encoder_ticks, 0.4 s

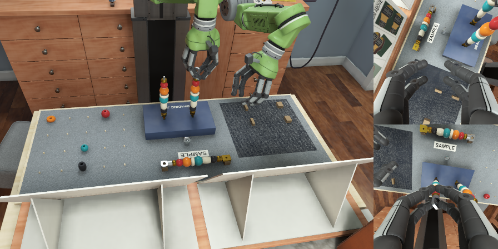R joints -29 19 79 12 55 -142 165, 533 54 237, 0 0 -100, 18 -98 0, 0, tips 18 -7 146, 18 6 146, -18 12 146, -18 -11 146. L joints 11 6 63 45 77 -136 69, 593 188 179, 15 -40 -90, -94 -34 0, 31, tips 18 23 147, 18 -23 147, -18 -24 146, -18 24 147. Torso joints 812. Base. Camera 1249 -132 757, -69 16 -71, 16 99 6
1716,2262,2949,2188,2679,430,3922,0,18,-7,146,18,6,146,-18,12,146,-18,-11,146,2171,2111,2762,2556,2925,504,2834,31,18,23,147,18,-23,147,-18,-24,146,-18,24,147,812,0,0,2048

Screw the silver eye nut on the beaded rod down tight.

1718,2262,2948,2191,2685,421,4000,0,18,-6,146,18,3,145,-18,7,145,-18,-7,145,2171,2111,2764,2555,2926,502,2836,31,18,24,146,18,-24,147,-18,-24,146,-18,25,147,811,0,0,2048
